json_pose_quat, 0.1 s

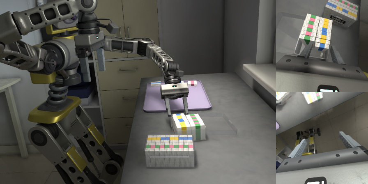R 316 -342 308, 0 0 -100, 0 -100 0, 110. L 537 -95 67, 20 -68 -71, -96 -29 0, 58. Base. Camera 664 -1103 518, -26 91 -33, 97 24 -8
{"right": {"position": [0.316, -0.342, 0.308], "rotation": [0.001, 1.000, 0.000, 0.000], "gripper": 0.110}, "left": {"position": [0.537, -0.095, 0.067], "rotation": [0.229, 0.742, -0.552, 0.305], "gripper": 0.058}, "base": [0.000, 0.000, 0.000]}

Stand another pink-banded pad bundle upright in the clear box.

{"left": {"position": [0.537, -0.095, 0.077]}}
